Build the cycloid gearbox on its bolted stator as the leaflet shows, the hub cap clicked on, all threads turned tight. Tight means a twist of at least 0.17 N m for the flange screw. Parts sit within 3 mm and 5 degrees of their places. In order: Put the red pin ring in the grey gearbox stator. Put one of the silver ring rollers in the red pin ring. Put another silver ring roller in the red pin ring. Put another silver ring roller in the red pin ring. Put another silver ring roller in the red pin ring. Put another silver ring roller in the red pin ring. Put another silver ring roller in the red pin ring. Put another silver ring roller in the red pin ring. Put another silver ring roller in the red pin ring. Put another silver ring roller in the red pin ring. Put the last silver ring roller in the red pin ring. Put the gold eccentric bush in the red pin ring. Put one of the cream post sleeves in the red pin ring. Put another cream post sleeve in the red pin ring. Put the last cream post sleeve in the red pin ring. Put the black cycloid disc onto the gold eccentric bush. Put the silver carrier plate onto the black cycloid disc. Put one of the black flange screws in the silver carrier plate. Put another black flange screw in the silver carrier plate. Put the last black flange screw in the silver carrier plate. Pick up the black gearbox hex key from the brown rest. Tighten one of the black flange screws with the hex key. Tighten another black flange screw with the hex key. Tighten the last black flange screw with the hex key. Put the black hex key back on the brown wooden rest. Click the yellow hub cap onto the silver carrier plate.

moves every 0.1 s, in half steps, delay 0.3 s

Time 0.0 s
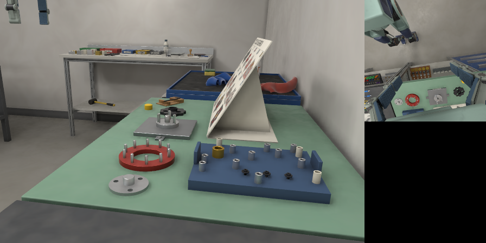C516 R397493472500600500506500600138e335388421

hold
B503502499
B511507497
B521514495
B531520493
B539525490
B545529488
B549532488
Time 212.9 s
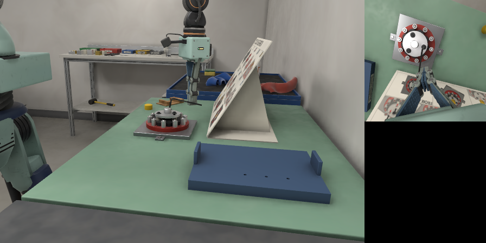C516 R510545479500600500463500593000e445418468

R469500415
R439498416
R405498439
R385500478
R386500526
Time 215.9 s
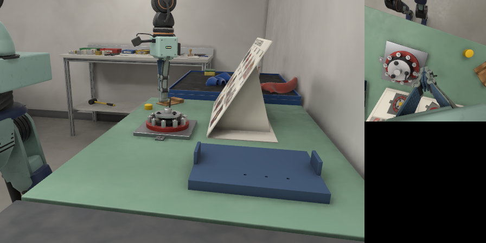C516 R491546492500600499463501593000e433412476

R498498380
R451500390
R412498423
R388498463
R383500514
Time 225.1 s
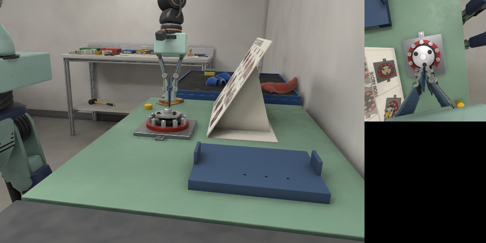C516 R494543480499599485401500511003e437411469

R503500492509560493500
R503500494504560496500
R503502494500560500500
R503502494500560500500
R503502494500560500500
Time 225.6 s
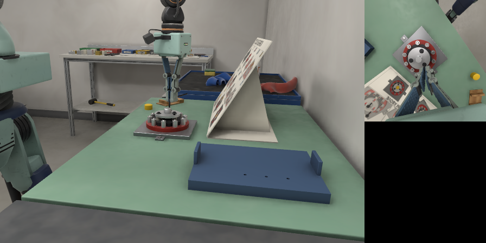C516 R495543478500600500423500563003e437409464

R501502494498560500500
R501502494498560500500
R499502494500562498500
R499502494500558498500
R500502496500536500500
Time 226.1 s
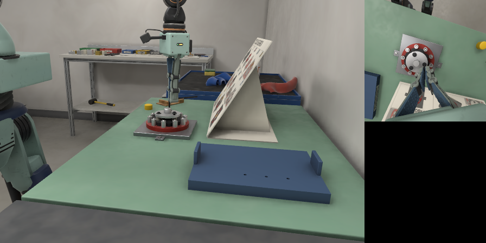C516 R496543477500600500469500595003e436410468

R500502498500514500500
hold
hold
R498500500500482500500
R498498502500468500500
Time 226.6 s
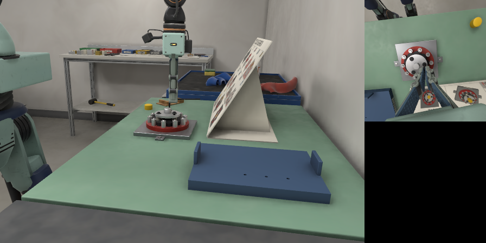C516 R496543476500600500501500600003e435410471

R500488500500476500500
R506480495500494500500
R520480480500516500500
R531488467500534500500
R522498458500540500500
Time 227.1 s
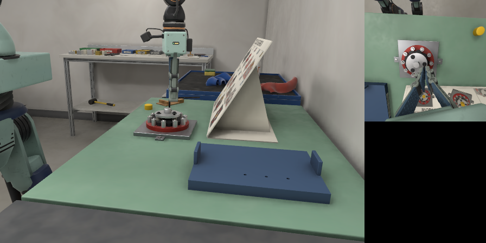C516 R496541476500600500486500599003e435409469

R505502455500536500500e504502498
R496502464500526498500
R494502477500516498500
R497504488498508500500
R500504496
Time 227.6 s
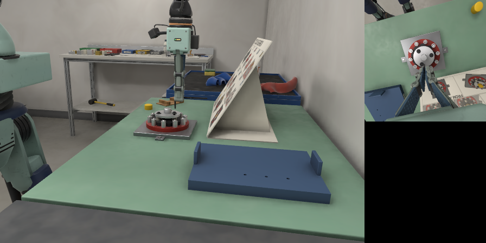C516 R500539466500600500516500599003e436410468

R500504500
hold
hold
hold
R500500504
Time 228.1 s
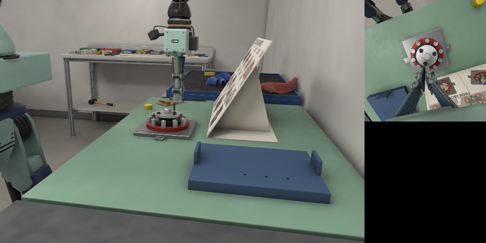C516 R500540464500600499521501598003e436410468

R501500506
hold
hold
R500500500502500500500
hold
hold
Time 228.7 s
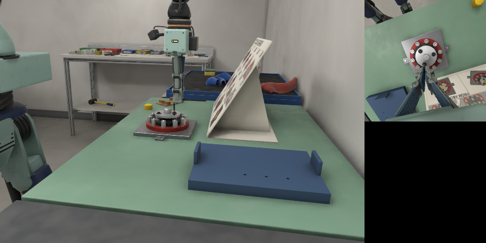C516 R500540464500600499521501598003e436410468

R502502500
hold
R502502498
R500502498
R500504500
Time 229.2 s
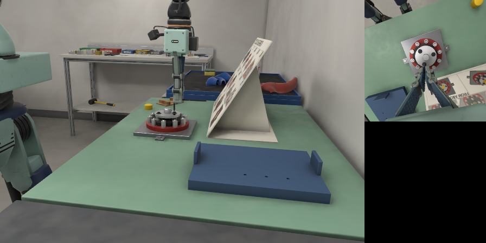C516 R500541464500600500521500598003e436410468

R500504500
R500504500
R500506500
hold
hold
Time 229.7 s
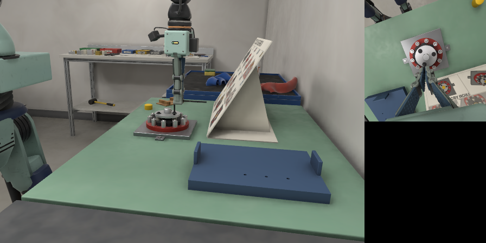C516 R500541464500600500521500598003e437410468

hold
R500502498500522500500
R500502496500548500500
R497502494500570500500
R495502494498578500500
R498502496498552500500
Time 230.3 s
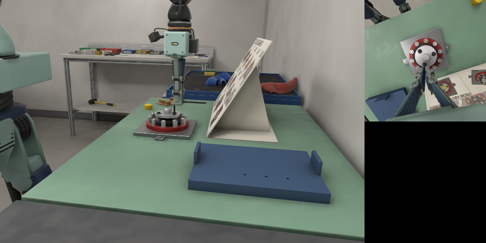C516 R500542464500600500528500596003e437411468

R500502500498516500510
R500502500
hold
hold
R500496500
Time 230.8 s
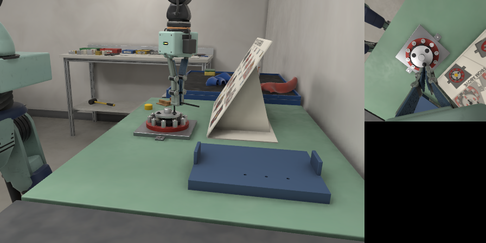C516 R499542463500600500569500572005e436412472

R504478500500498500500
R510462499500490500500
R528472499500470500500
R548490499500450500500
R556504496500442500500
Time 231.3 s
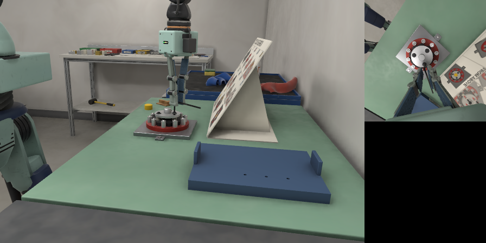C516 R500540463500600500569500573016e435411472

R556510494502442500484e539528484
R535526484502460500500
R516542476500478500500
R504538478500490498500
R499526486
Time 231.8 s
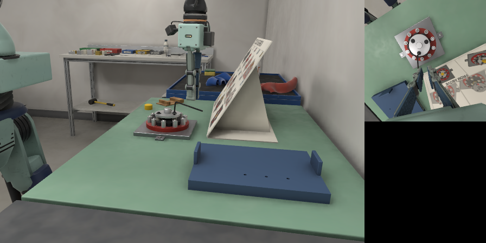C516 R511537462500600500532500595015e441415468

R495512492
hold
hold
hold
R483500476
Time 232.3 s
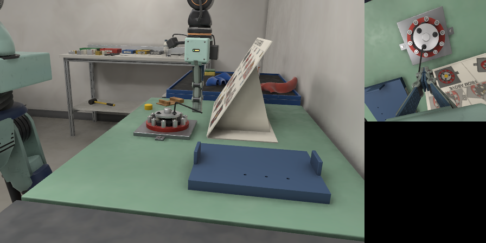C516 R513545457500600500521500598000e446419465

R459502452
R428500449
R404500466
R388500503
R390500545
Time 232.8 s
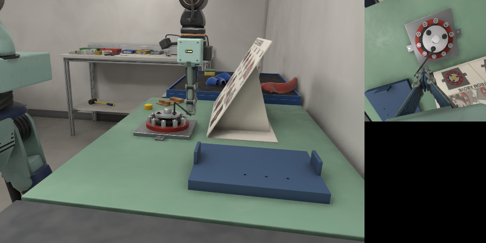C516 R507546451501600500521500598000e445416463

R420498585
R457500611
R508502618
R553502607
R592502571e537550546
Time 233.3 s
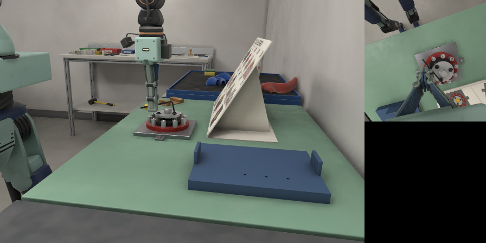C516 R482545458501600500521499598000e431404463

R614502533
R617500482
R604500437
R568500401
R522500381
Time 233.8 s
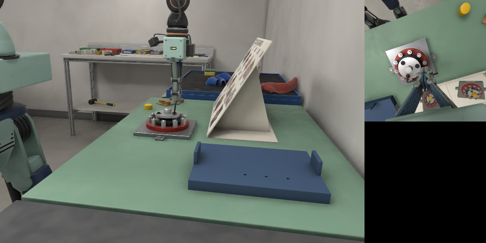C516 R501546480500600499521501598000e436414477

R470498386
R428498403
R396498446
R383500492
R390500541e442458524
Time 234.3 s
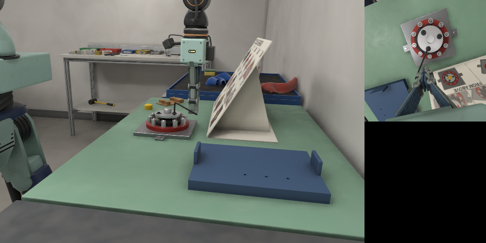C516 R508546453500600500521500598000e445417464

R412500579
R455500607
R500500617
R549502608
R587502580
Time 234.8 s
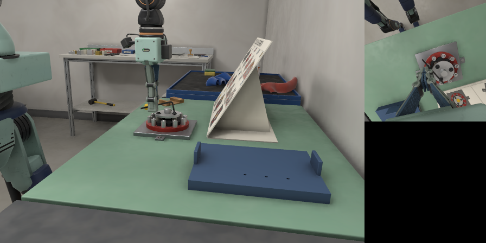C516 R481546460501600500521500598000e431404464

R614502537
R622502490
R604500439
R575500404
R526498383e525500445
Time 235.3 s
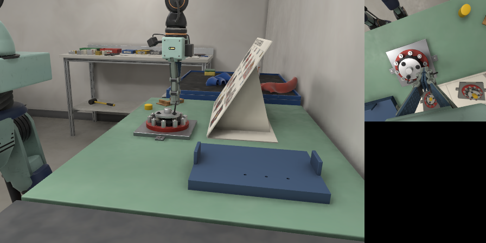C516 R501546480500600499521501598000e435414477

R478500382
R432498404
R399498438
R384498488
R385500532
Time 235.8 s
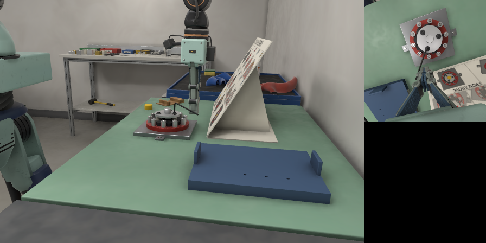C516 R509546453500600500521500598000e446418465

R411500577
R445500606
R496500617
R543502610
R585502582e534548553
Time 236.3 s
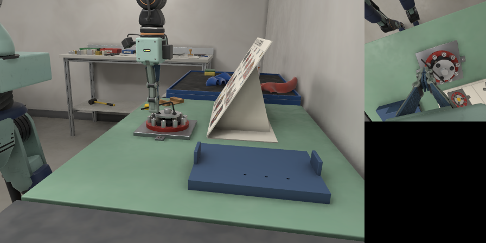C516 R482546460501600500521499598000e431405463

R611502545
R616502492
R607500447
R577500412
R540500397
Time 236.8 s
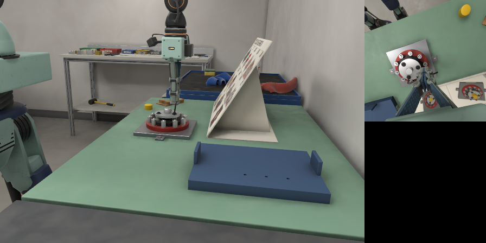C516 R500546481500600499521501598000e435414477

R505500409
R487498433
R486500465
R495500488
hold
